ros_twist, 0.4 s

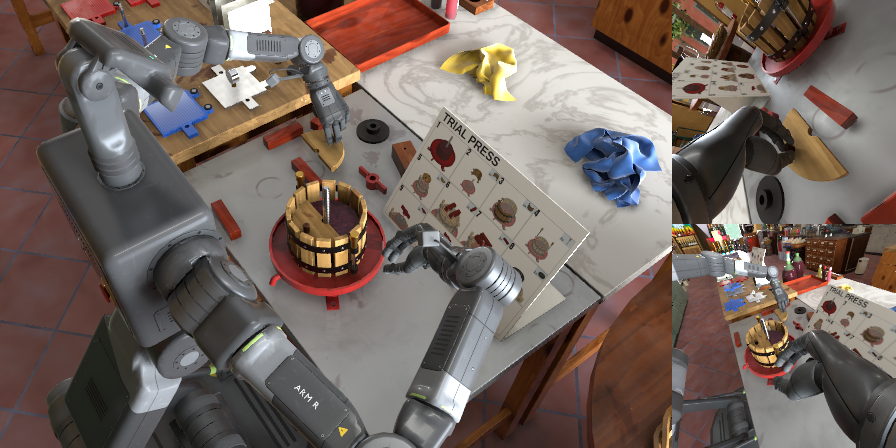R 321 -253 300, -48 47 -74, 71 71 0, 13, tips 15 33 124, 24 61 125, 6 61 126, -10 40 66, -21 39 60. L 555 260 69, 17 -4 -99, 21 98 0, 4, tips 16 -36 124, 24 -56 125, 6 -54 125, -10 -43 56, -22 -42 51. Base. Camera -122 -719 1185, 36 51 -78, 81 -58 0

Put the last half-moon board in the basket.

right_twist: {linear: {x: 0.000, y: 0.000, z: 0.000}, angular: {x: 0.00, y: 0.00, z: 0.00}}
right_gripper: {position: 0.013}
right_thumb: {thumb_x: 0.000, thumb_y: 0.000, thumb_z: 0.000}
right_index: {index_x: 0.000, index_y: 0.000, index_z: 0.000}
right_middle: {middle_x: 0.000, middle_y: 0.000, middle_z: 0.000}
right_ring: {ring_x: 0.000, ring_y: 0.000, ring_z: 0.000}
right_little: {little_x: 0.000, little_y: 0.000, little_z: 0.000}
left_twist: {linear: {x: -0.021, y: -0.063, z: 0.173}, angular: {x: 0.02, y: 0.04, z: 0.01}}
left_gripper: {position: 0.000}
left_thumb: {thumb_x: 0.000, thumb_y: 0.000, thumb_z: 0.000}
left_index: {index_x: 0.000, index_y: 0.000, index_z: 0.000}
left_middle: {middle_x: 0.000, middle_y: 0.000, middle_z: 0.000}
left_ring: {ring_x: 0.000, ring_y: 0.000, ring_z: 0.000}
left_little: {little_x: 0.000, little_y: 0.000, little_z: 0.000}
cmd_vel: {linear: {x: 0.000, y: 0.000}, angular: {z: 0.000}}
